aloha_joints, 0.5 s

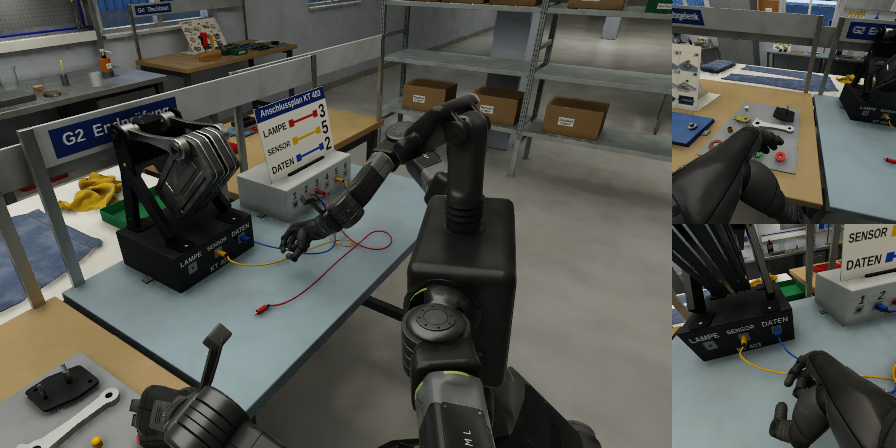R joints 112 58 -119 136 -144 70 -24, 466 -177 66, 40 53 -75, 69 -71 -13, 13, tips 17 27 106, 17 66 108, 6 44 74, -10 40 66, -21 39 60. L joints 90 107 -75 121 -66 48 -147, 379 370 171, 11 -63 -77, -98 -17 0, 96, tips 15 12 123, 21 -106 124, 4 -106 125, -13 -107 122, -28 -104 102. Torso joints 239. Base. Camera 20 753 757, 27 -82 -50, -95 -31 0
[1.570, 1.872, -1.307, 2.113, -1.157, 0.837, -2.570, 1.00, 0.015, 0.012, 0.123, 0.021, -0.106, 0.124, 0.004, -0.106, 0.125, -0.013, -0.107, 0.122, -0.028, -0.104, 0.102, 1.963, 1.007, -2.077, 2.377, -2.515, 1.215, -0.423, 0.13, 0.017, 0.027, 0.106, 0.017, 0.066, 0.108, 0.006, 0.044, 0.074, -0.010, 0.040, 0.066, -0.021, 0.039, 0.060, 0.239, 0.000, 0.000, 0.000]

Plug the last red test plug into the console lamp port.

[1.562, 1.873, -1.296, 2.114, -1.154, 0.836, -2.569, 1.00, 0.015, 0.012, 0.123, 0.021, -0.106, 0.124, 0.004, -0.106, 0.125, -0.013, -0.107, 0.122, -0.028, -0.104, 0.102, 1.868, 0.646, -2.078, 2.349, -2.655, 1.264, -0.405, 0.13, 0.017, 0.027, 0.106, 0.017, 0.066, 0.107, 0.006, 0.044, 0.074, -0.010, 0.040, 0.066, -0.021, 0.039, 0.060, 0.238, 0.000, 0.000, 0.000]
